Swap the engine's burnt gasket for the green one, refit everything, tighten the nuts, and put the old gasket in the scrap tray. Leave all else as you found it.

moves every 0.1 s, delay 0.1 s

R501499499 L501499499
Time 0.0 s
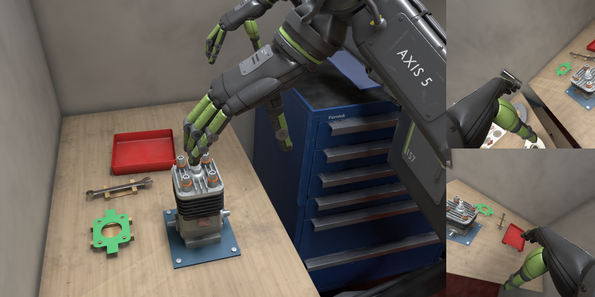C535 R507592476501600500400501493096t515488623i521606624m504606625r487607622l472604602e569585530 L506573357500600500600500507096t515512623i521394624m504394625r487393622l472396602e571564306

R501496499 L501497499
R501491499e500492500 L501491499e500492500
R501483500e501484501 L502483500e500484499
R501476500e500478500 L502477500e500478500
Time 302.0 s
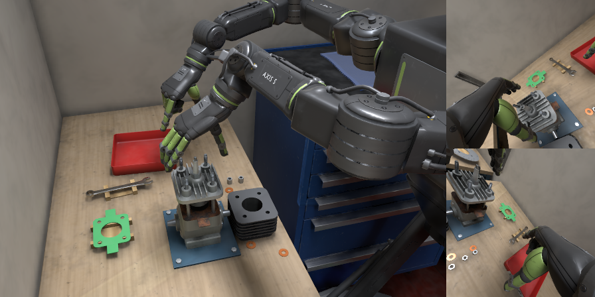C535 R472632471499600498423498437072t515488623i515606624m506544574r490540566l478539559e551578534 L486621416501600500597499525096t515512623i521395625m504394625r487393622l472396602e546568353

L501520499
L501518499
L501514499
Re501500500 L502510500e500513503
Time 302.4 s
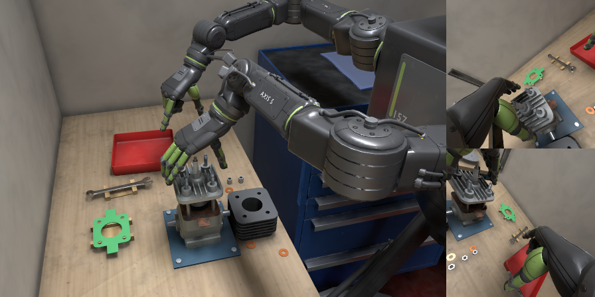C535 R472632471499600498423498437072t515488623i515606624m506544574r490540566l478539559e551578534 L486630415501600500597499525096t515512623i521395625m504394625r487393622l472396602e545576353

L502507500e500513502
L502505499e500511502
L501501499
hold
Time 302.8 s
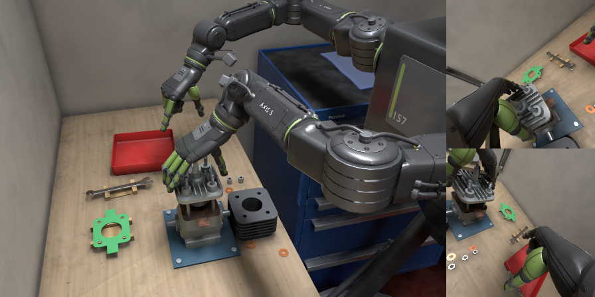C535 R472632471499600498423498437072t515488623i515606624m506544574r490540566l478539559e551578534 L486633416501600500597499525096t515512623i521395625m504394625r487393622l472396602e545581353

hold
hold
hold
hold
L501498499
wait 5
Lt500490502i500511501m500513501r500512500l500509505
hold
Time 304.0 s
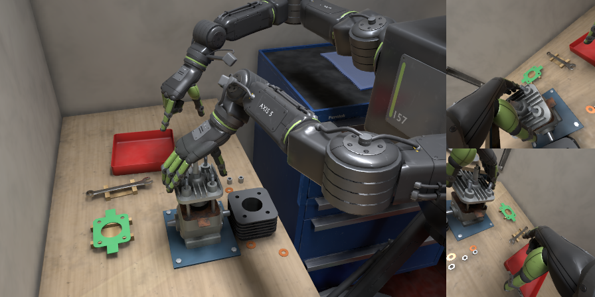C535 R472632471499600498423498437072t515488623i515606624m506544574r490540566l478539559e551578534 L486634415501600500597499525096t515512623i521395625m504394625r487393622l472396602e545581353

Lt500491501i500506500m500510500r500510500
Lt500497500i500497499
Lt500487502i500504501m500501500r500501500l501502501
Lt500475502i499512502m500505500r500502500
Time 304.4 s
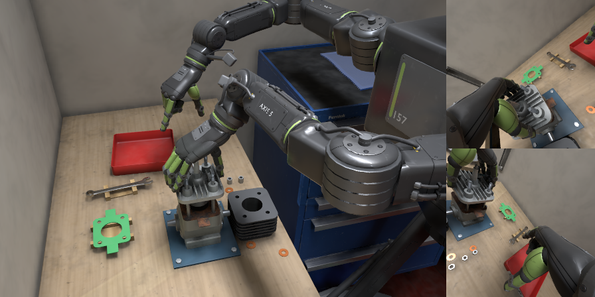C535 R472632471499600498423498437072t515488623i515606624m506544574r490540566l478539559e551578534 L486634415501600500597499525087t515505624i521403625m504404625r488404622l472405607e545581353

Lt501464500i499518502m500508500r500504500
Lm500510500r500505501
Li500518501m500511500r500506501
Lt500467499
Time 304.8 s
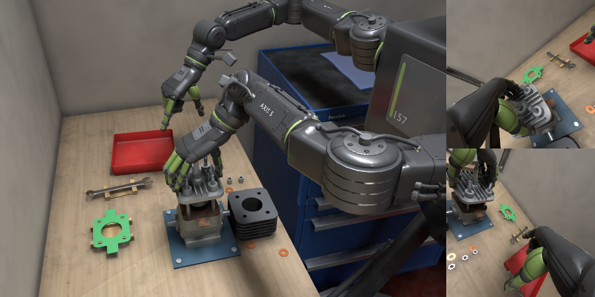C535 R472632471499600498423498437072t515488623i515606624m506544574r490540566l478539559e551578534 L486633415501600500597499525083t516502625i521404626m504403625r487404622l473407608e545581353

L501499499r501505500
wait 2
L501498499
L501497499
L501494499
L501492499
L502491499
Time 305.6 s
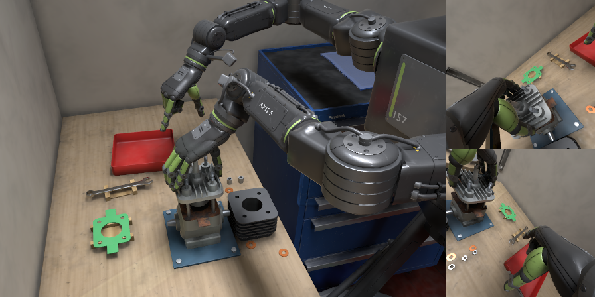C535 R472632471499600498423498437072t515488623i515606624m506544574r490540566l478539559e551578534 L485633415501600500597499525083t515502625i521404626m504404626r488404622l473407608e545581352

L502492499
L501493500
L501494500
Lt499467499r500506501
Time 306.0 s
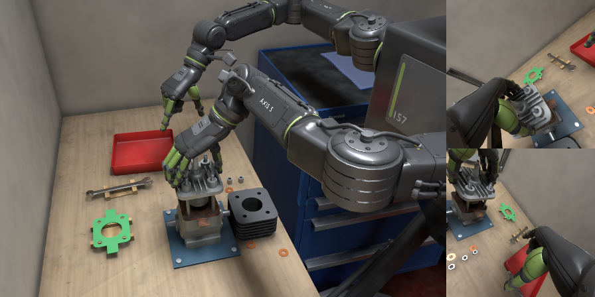C535 R472632471499600498423498437072t515488623i515606624m506544574r490540566l478539559e551578534 L485630415501600500597499525083t515502625i521404626m504404626r488404622l473407608e545580352

hold
hold
L502494499
L502489499
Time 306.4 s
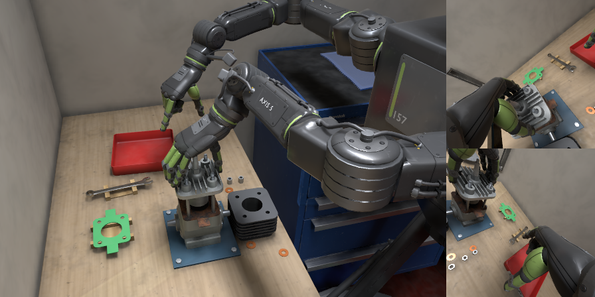C535 R472632471499600498423498437072t515488623i515606624m506544574r490540566l478539559e551578534 L485630415501600500597499525083t515502625i521404626m504404626r487404622l473407608e545580352

L502483499
L502478500
L501477500
L501477499
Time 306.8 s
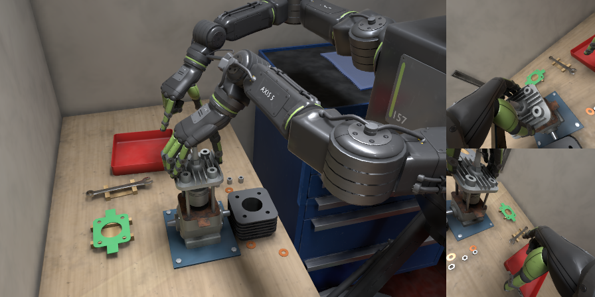C535 R472632471499600498423498437072t515488623i515606624m506544574r490540566l478539559e551578534 L486623415501600500597499525083t515502625i521404626m504404626r487404622l473407608e545577352

L502478497500501500500
L503479493500502500500e501487496
L505485480500506500500e504483479
L507491466500511501500e508485461
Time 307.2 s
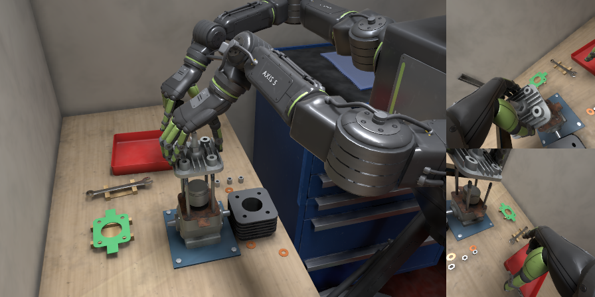C535 R472632471499600498423498437072t515488623i515606624m506544574r490540566l478539559e551578534 L486615414501600500597499524083t515502625i521404626m504404626r487404622l473407608e546572351

L508495455500514500500e513495449
L508498451500516500500e516505448
L508504453500516500500e520510449
L508510457500516500500e520516457
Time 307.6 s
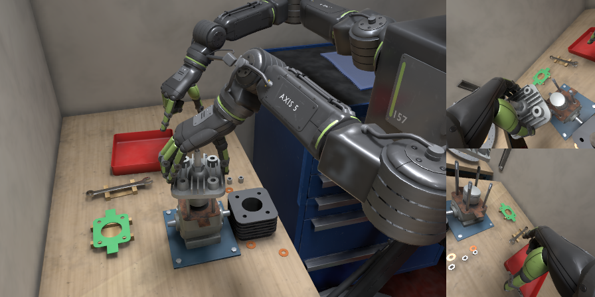C535 R472632471499600498423498437072t515488623i515606624m506544574r490540566l478539559e551578534 L489614394500600500600500501083t515502625i521404626m504404626r487404622l473407608e552570330

L507520461500515499500e520524463
L505529465500514499500e521526468
L504535472500511500500e517522477
L504540481500508500500
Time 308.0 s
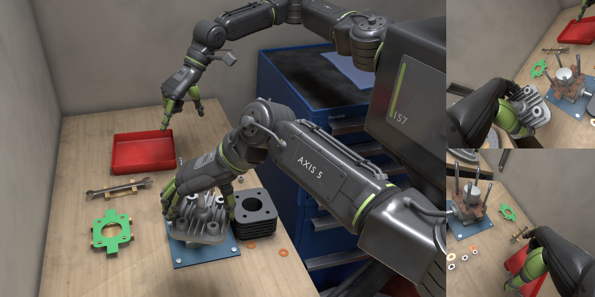C535 R472632471499600498423498437072t515488623i515606624m506544574r490540566l478539559e551578534 L491625377500600500598500478083t515502625i521404626m504404626r487404622l473407608e561579312

L503543491
L501547497
L501547500
L501546500e501524506
